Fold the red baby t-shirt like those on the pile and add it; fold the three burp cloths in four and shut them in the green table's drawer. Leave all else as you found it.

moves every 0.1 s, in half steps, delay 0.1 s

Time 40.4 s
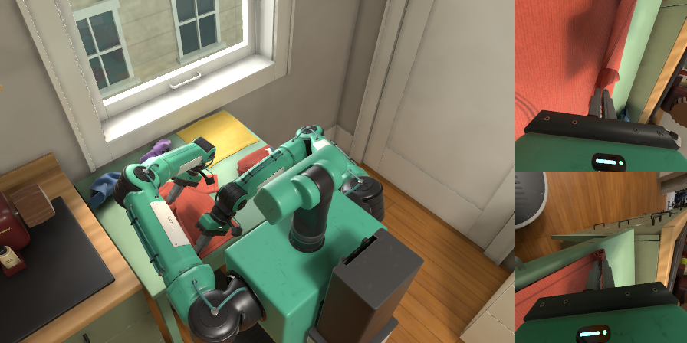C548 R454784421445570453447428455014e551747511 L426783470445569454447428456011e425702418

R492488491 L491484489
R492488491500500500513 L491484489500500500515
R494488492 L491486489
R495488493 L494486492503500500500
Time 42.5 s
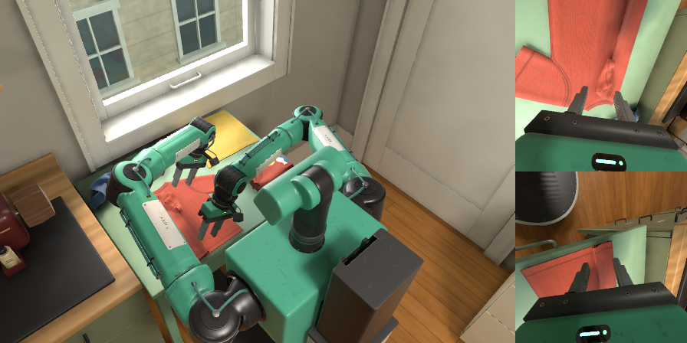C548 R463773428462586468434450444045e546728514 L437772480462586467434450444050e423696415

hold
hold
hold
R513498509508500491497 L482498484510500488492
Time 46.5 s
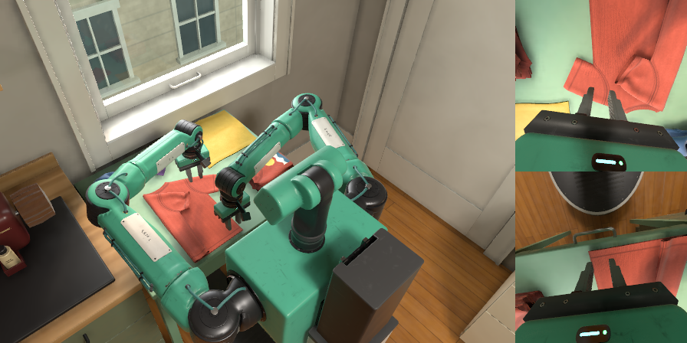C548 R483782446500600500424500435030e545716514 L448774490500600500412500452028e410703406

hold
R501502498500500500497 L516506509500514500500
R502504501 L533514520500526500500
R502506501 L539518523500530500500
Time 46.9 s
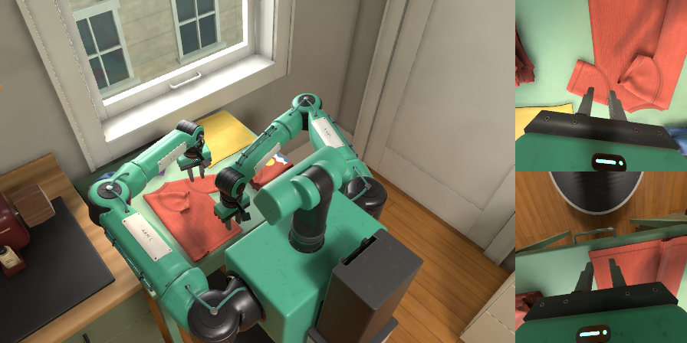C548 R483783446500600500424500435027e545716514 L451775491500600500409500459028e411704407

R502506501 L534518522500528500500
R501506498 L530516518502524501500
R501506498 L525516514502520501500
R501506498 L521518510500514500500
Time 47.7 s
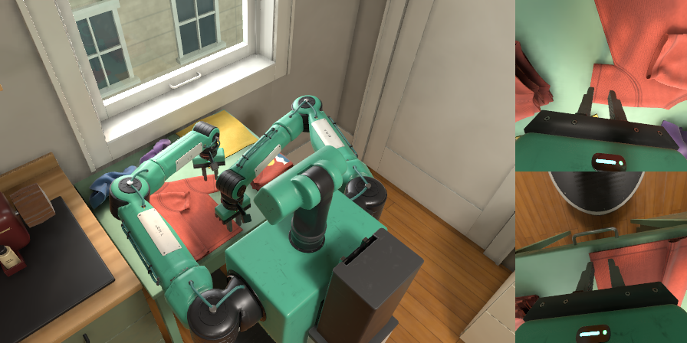C548 R484786446500600500424500435027e545718514 L461784498500600500401500483028e420710415

R500510497 L503518500
R500510497 L503518500
R501508498 L503516500
R501504498 L501508498
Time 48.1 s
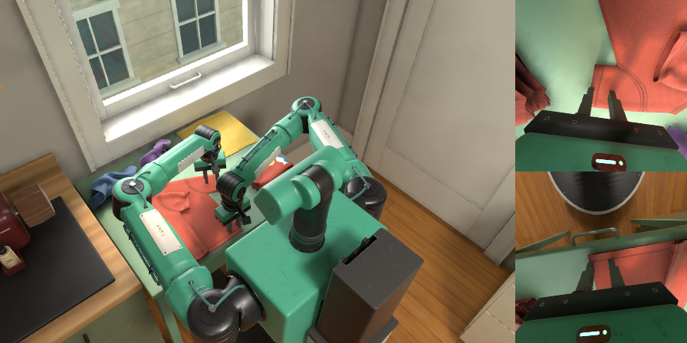C548 R483788446500600500424500435027e545720514 L461788498500600500401500483028e421713416

hold
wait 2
R501502498501500498495 L500500497500502500495
R500502497 L497500497
R497502495501500498494 L495500496500500500492
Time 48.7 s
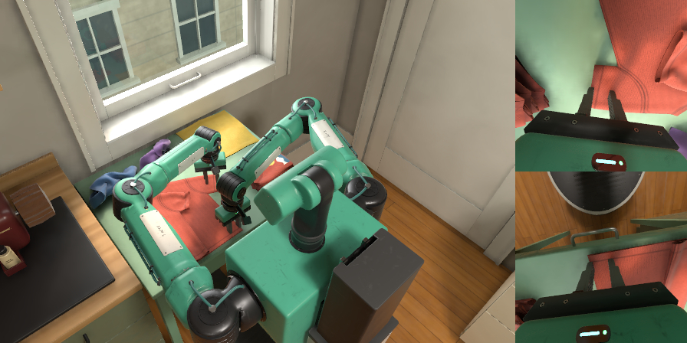C548 R483788446500600500424499435027e545720514 L461789498500600500401500483028e421713416

R495502493 L494500498
R497502495500500500495 L494500498500500500494
R495502496 L493500496
R494502495500500500494 L493500496500500500494
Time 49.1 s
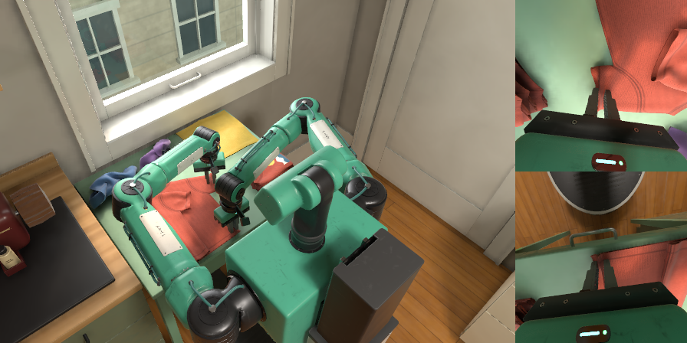C548 R483788446500600500424500435011e544720514 L460789498500600500401500484011e421713416

R495502493500500500495 L493500496500500500494
R495502493 L491500498
L493500496
hold
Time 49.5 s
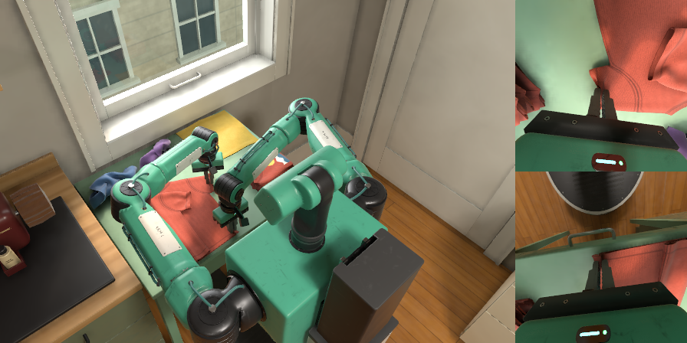C548 R482788445500600500424500435005e543720513 L459789498500600500401500484005e420713416

L500500497500500500490
hold
hold
R498494496503500497500 L495480496503492497500
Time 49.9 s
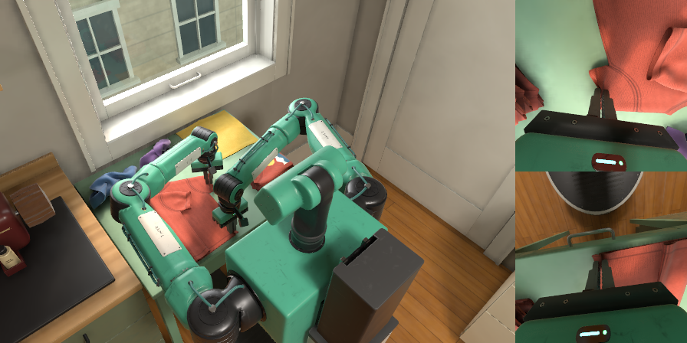C548 R481788445500600500424500435005e542720513 L459789498500600500401500484004e420713415

R497486495504500495500 L491458492504484495500
R495482493505500494500 L486448488505482494500e476472476
R495482493507500492500 L486450485507480492500e473472474
R495484493508500491500 L485458484505478491500
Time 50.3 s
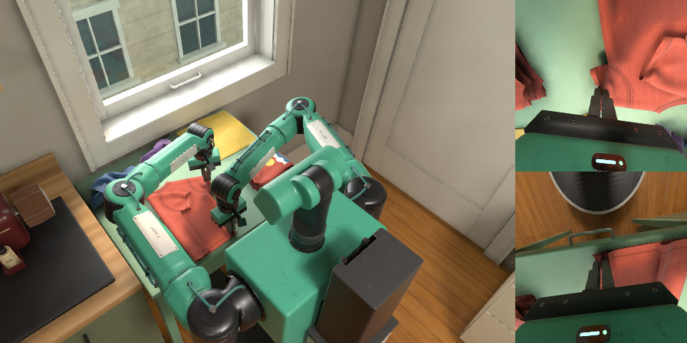C548 R481786444503600502424503435005e539718512 L457782497503600502403503475004e416709412

R494486495508500491500 L482464484506478490500
R494490492508500491500 L479470482508478488500
R492490491509500489500 L476472476506476487500
R491492489512500486500 L469474471506474484500
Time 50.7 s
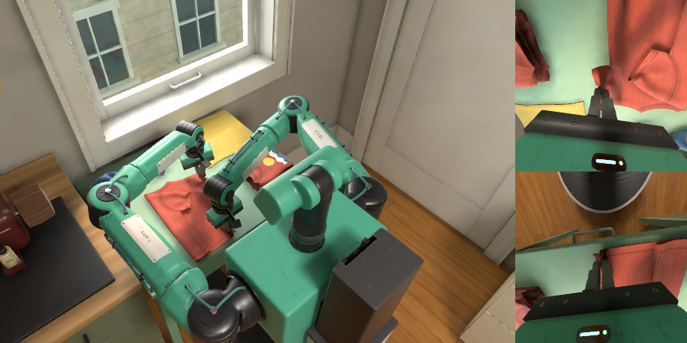C548 R480783443509599508424512436005e533715509 L453774494509599508409512460004e409706405

R489492488512500486500 L466474468507472482500
R489494488513500485500 L462478465507472480500
R489494491513500485500 L462482467507472480500
R491494492513500485500 L464488469507472480500
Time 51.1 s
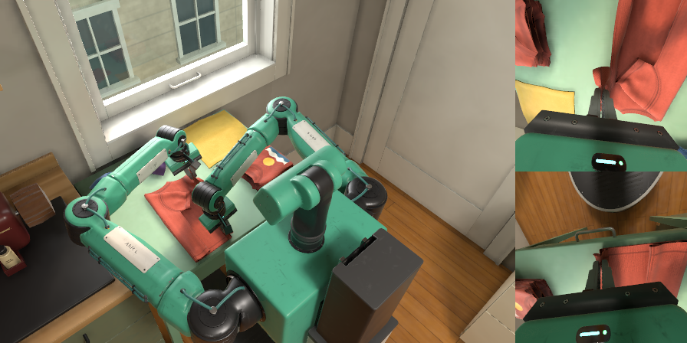C548 R477782441520597516426525438005e523713504 L446769487519597516422525443004e399706392

R494496492515500486500e456482468 L468492470505474478500
R495498493513500485500e458468466 L469500471505474478500
R497500495513500485500e457462461 L471508472505476478500
R498502496514500483500 L473518474504476477500
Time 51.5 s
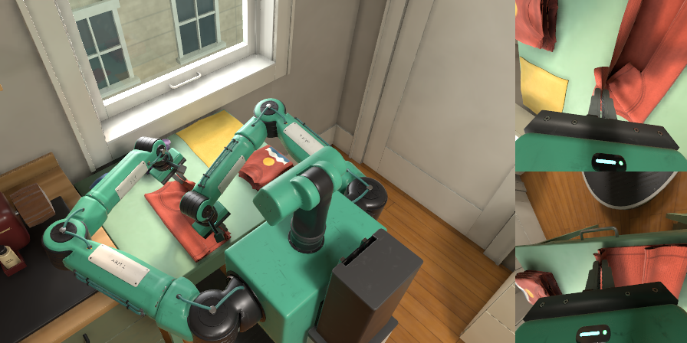C548 R475781439530592525430540441005e513708497 L438768481530592526440539431004e391710379

R498504496514500483500e459478459 L473526476502476476500
R497502497513500485500e463472460 L477528480502480476500
R500502497512500486500e469478465 L482528482504482477500
R503504500510500488500e474486469 L485526484506486481500
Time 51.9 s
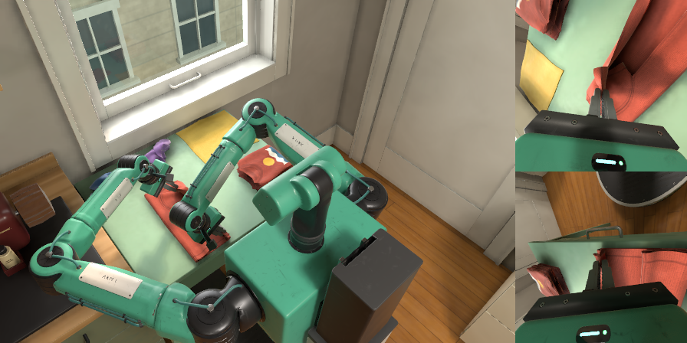C548 R474782439541584535436554446005e505702488 L432773476541585534460550423004e386718367

R502504501509500489500e476482469 L486520488505488485500
R503504500508500491500 L491520489503490487500
R503504500508500491500e479490472 L492520491503492487500
R503504500508500491500 L494520495503496487500
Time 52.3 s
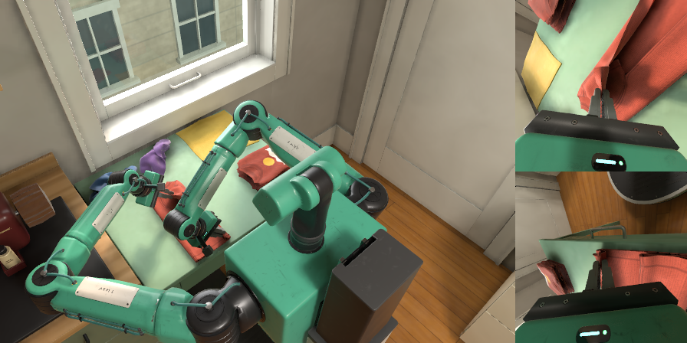C548 R474783439548578540440562449004e499699481 L429778473547579540473556422004e384725359

R501502498507500492500 L495520493504496490500
R503502500 L498510496
hold
L503498500500500500500
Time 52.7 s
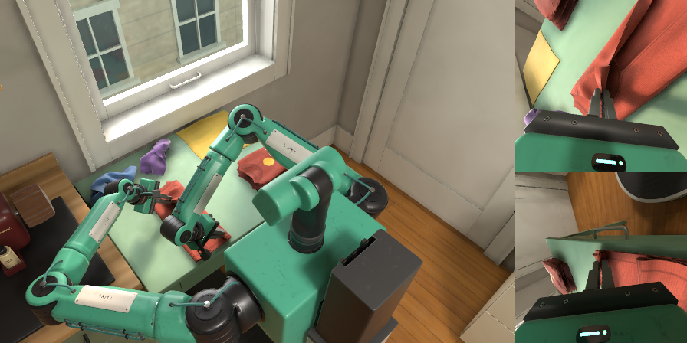C548 R474784439552573544444568453004e496698477 L427782471552573544481560423004e384730356

hold
hold
hold
L504498501
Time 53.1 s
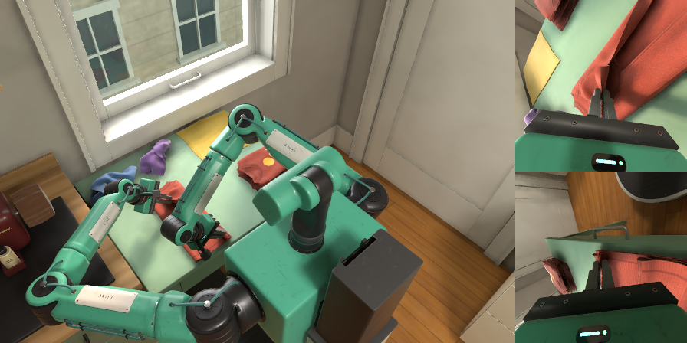C548 R474784439552573544444568453004e496698478 L427782471552573544481560423004e384730356

R504498501 L506498502
hold
hold
hold
R497498497 L501498498
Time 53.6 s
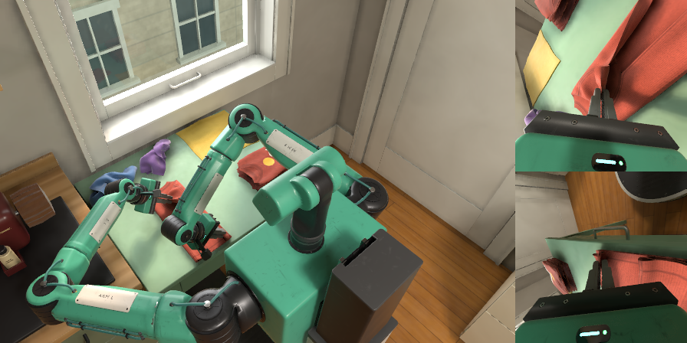C548 R475784439552573544444568453004e497698478 L427782472552573544481560423004e384730356

R494498495 L500500494
R494500492 L498500493
R494498492500500500513 L500500494500500500516
R500494497 L503496503
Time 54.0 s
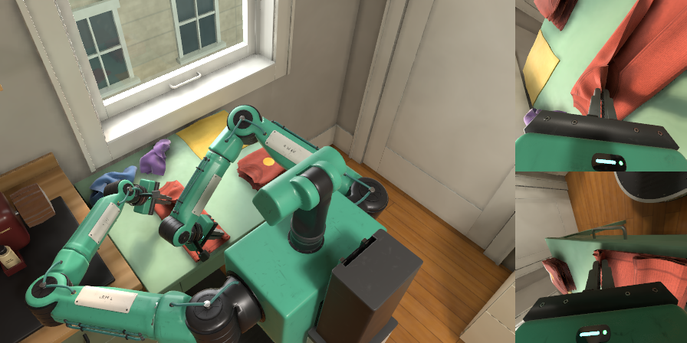C548 R473784438552573544444568453004e496698477 L427783471552573544481560423004e384730355

R507490504502500501520 L505490510500500500526
R512488508 L507486514
R512488508500500500513 L507486514500500500515
R512488508 L507488514
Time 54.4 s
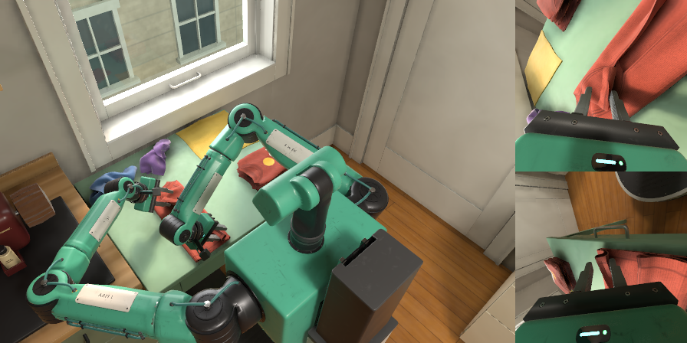C548 R474782438552573544444568453041e496697477 L427781473552573544481560423045e384730357

R509488505 L504488511
R500486497496500505500 L498484499498502506500e499482504
R491484489492500509500 L493482483495504512500e497472500
R486482485491500511500 L490482475494504513500e495472490
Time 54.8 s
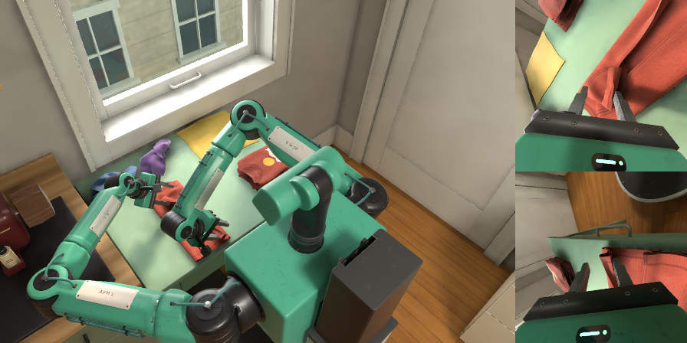C548 R474780439551574543443567452045e498695479 L427779474551574543480559422050e384728359

R485482484491500511500 L488482474492504512500
R485484484491500511500 L490482475492504512500
R485482487492500512500 L491482477494506513500
R486482485492500512500 L490482475494506513500
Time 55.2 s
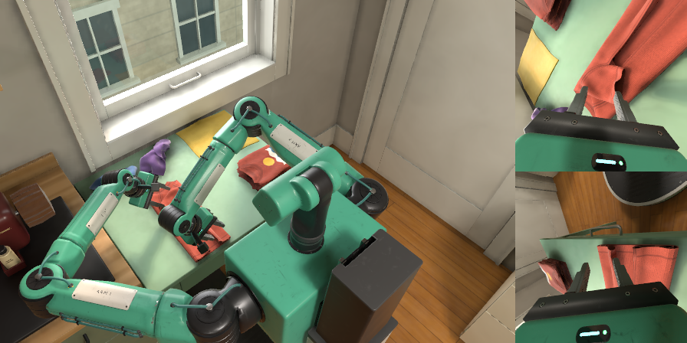C548 R470776435544582537438558447045e500694480 L424775468545581537471553420050e383722356

R485482484491500511500 L490482475494504513500
R485484484491500511500 L490482475494504513500
R488484487491500511500 L491484477492504512500
R494490492 L496488486
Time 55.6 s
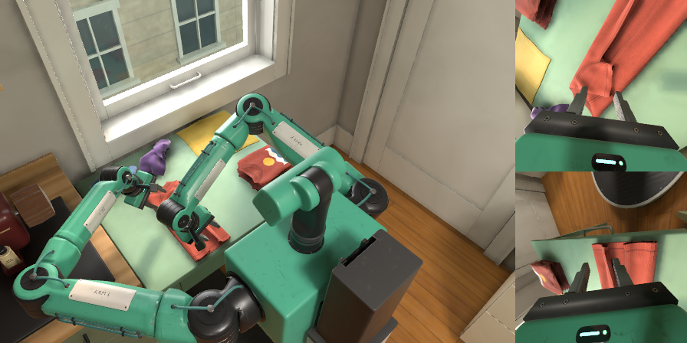C548 R467773432538587532433549444045e501692481 L421771463538587532464546419050e383717354

R500496497 L501496496497502503500
hold
hold
R526490522493494505497 L496490486495498506497
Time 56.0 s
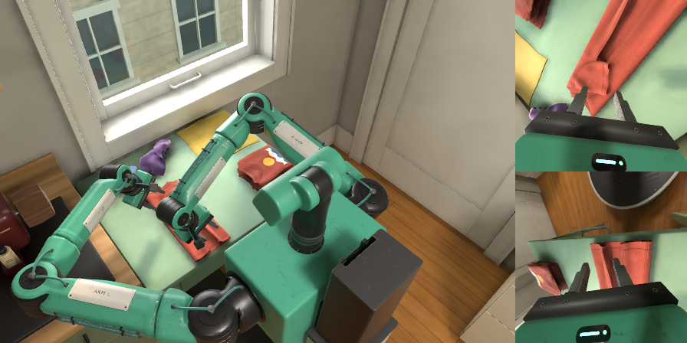C548 R466772431536588530433547443045e502692482 L421771462536588530462544418050e383715354

R549482545484488510496e572484567 L491482471488496511494
R556478554481484513500 L492478467487494512500
R549478553482482511500 L492482467487494512497
R542480552482482508500 L493486462488492511500
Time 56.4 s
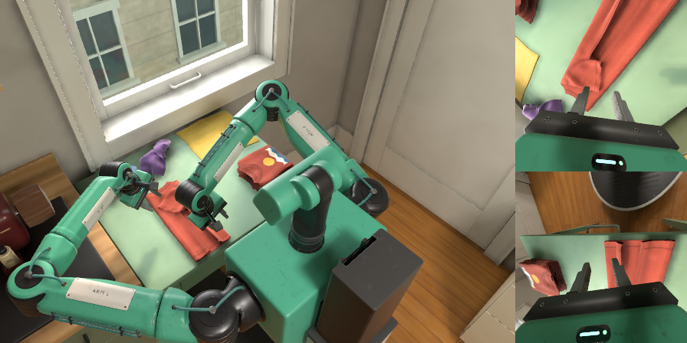C548 R475769441527593524436536432041e514689493 L419768456529593525462534414041e382711352

R533484550485482508496 L497486463487490510497
R527486545486480507500 L503488466488488508500
R519488543486478507500 L507490467488488508497
R508492536486478507500 L512492468489488506500e501478493
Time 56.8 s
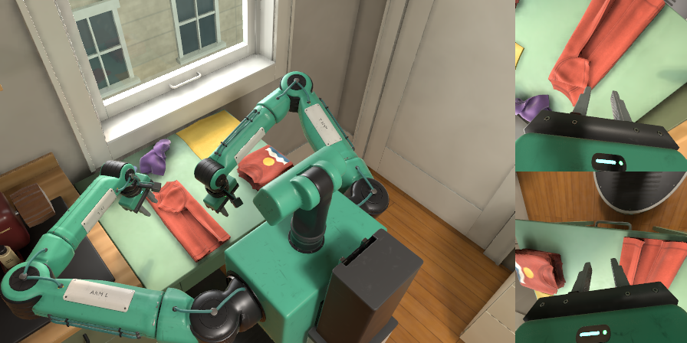C548 R481765451518597516445523420037e533690505 L418765449521596518467524409035e382706349

R498494533489478506497 L518494470489486506500
R484496534490476505500 L523498470489484506500
R471500536489474506500 L527500468490482505497
R460500547489472506500e518518510 L534500463492478503500
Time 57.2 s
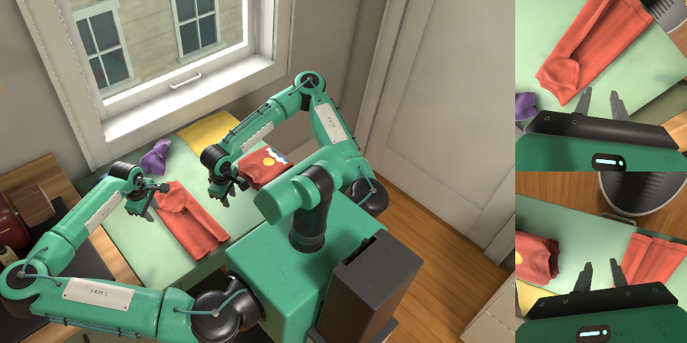C548 R479765459512599510460514409034e543693511 L422765442514598512476515404032e383702348

R450500558491470508497e510518506 L538502459492474503500
R441500565492468506500e503520505 L542502457490472505500
R438500568493466508500e497522503 L544504458490472505497
R438500568493466508500e493522502 L542504460492472503500
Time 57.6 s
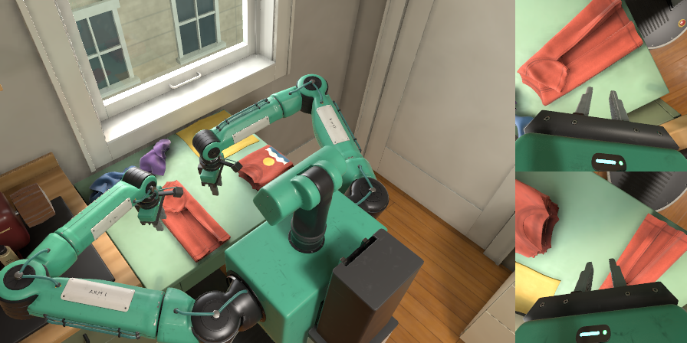C548 R468765472506600504481505402031e546697512 L430765433509599508496509400029e383699346

R440502567493466508497e489524501 L541504462493470502500
R448502558495468506500e483522498 L537504466495472503500
R453502549496470505500e476518495 L535506472495474503500
R456502539499470504500e474516493 L531508479496474502500
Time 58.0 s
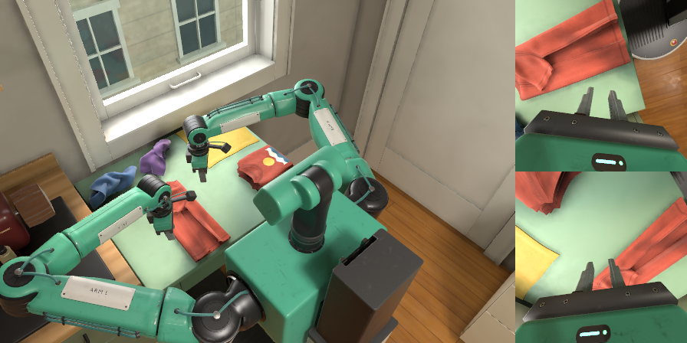C548 R455766486501600500506500400028e544701513 L438767426506600505517504402030e383697347

R458506530500472503500e471512491 L531508485496476502497
R458510522499472502500 L533510489496478502500
R454510516499472502497 L538514493497478503500
R451514511500474503500 L540516500499478502500
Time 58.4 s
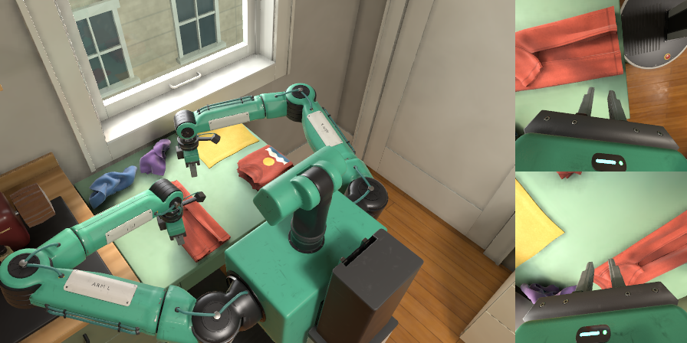C548 R445768493500600498528498404027e538704511 L445769423503600503535502406027e384696351

R448516505500474503500 L543518505499478502500
R445520500500474503500 L546520508497478500500
R446522496502474501500 L546522511496478502500
R445524490502474501500 L546524514497480503500e517500563
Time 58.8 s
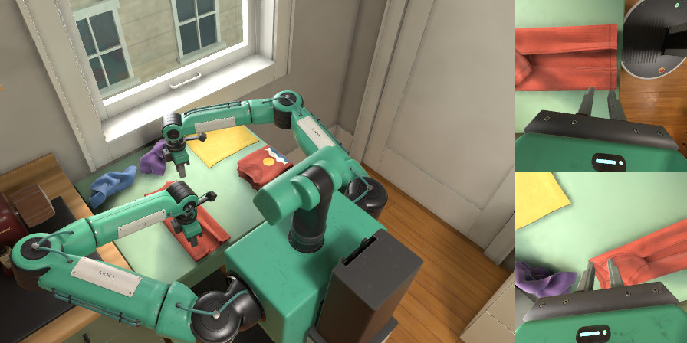C548 R434772494499600498546498411025e528708506 L454773424502600502550500413027e386697361

R445524484502476501500 L547524519499480502500
R447526478503476500500e440516459 L547524522499480502500
R451524477503478500500 L543524524500482503500
R471512485503488500500 L527516515
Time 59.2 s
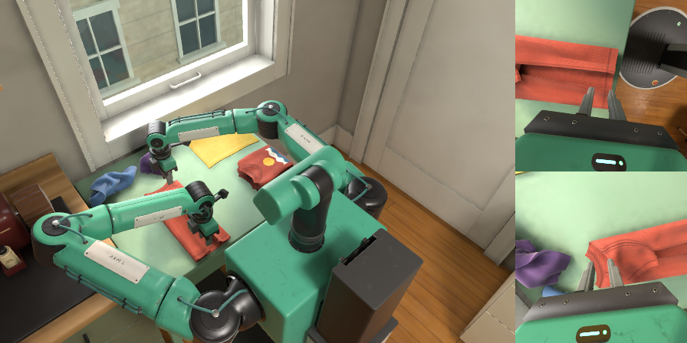C548 R422778490500600499562499421025e515712499 L464779429500600500562500422027e391697375

R492504493502496501500 L512504505500496500500
L503498500
hold
R501498498
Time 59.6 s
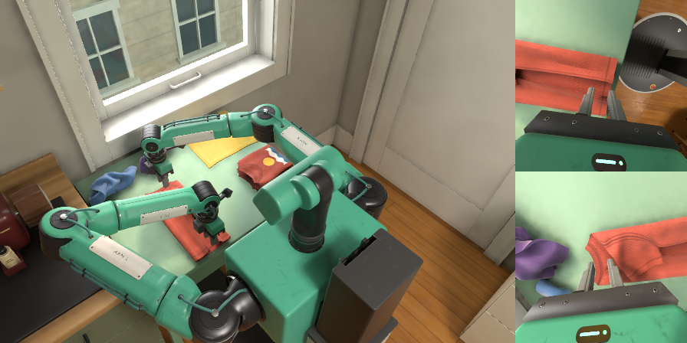C548 R419779489500600500565500424025e511713496 L466781430500600500565500424027e393699380

hold
hold
L500498500
hold
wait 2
